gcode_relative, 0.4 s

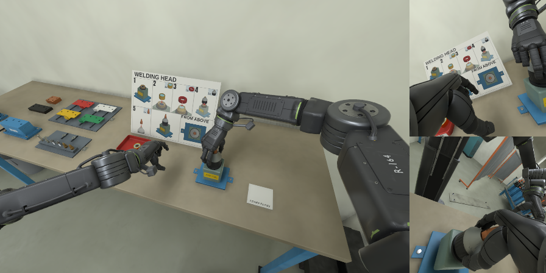R 503 -80 124, 0 0 -100, -63 77 0, 49, tips 13 8 104, 20 70 105, 5 70 105, -8 34 55, -18 33 50. L 501 91 143, 20 -37 -91, -95 16 -28, 39, tips 13 -4 104, 13 -75 105, 6 -36 62, -8 -34 56, -18 -33 50. Base. Head -6 45. Camera 136 -8 603, 70 -7 -71, -11 -99 0

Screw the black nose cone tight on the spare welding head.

T1 G91 G1 X0.0 Y0.0 Z-0.5 A-0.2 B-0.2 C-5.5 S32.4
T1 M100 (thumb) 1.0 8.3 -0.5
T1 M100 (index) -0.8 -2.3 0.1
T1 M100 (middle) 0.0 -3.3 0.0
T1 M100 (ring) 0.0 0.0 -1.0
T1 M100 (little) -0.2 0.0 -1.6
T2 G91 G1 X0.0 Y0.0 Z0.0 A0.0 B0.0 C0.0 S38.9
